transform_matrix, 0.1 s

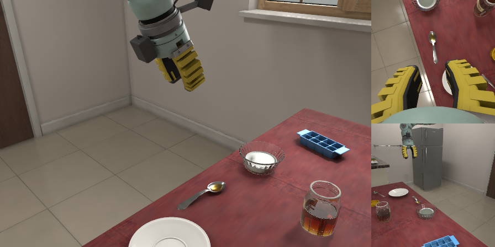R 404 326 300, -40 7 -92, 16 99 1, 34. Camera 791 715 482, -63 -63 -45, -70 71 -1
matrix: -0.905 0.157 -0.396 0.404 0.141 0.988 0.069 0.326 0.402 0.007 -0.916 0.300; gripper: 0.034

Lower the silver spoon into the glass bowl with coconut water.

matrix: -0.905 0.158 -0.395 0.404 0.142 0.987 0.070 0.327 0.401 0.007 -0.916 0.296; gripper: 0.032
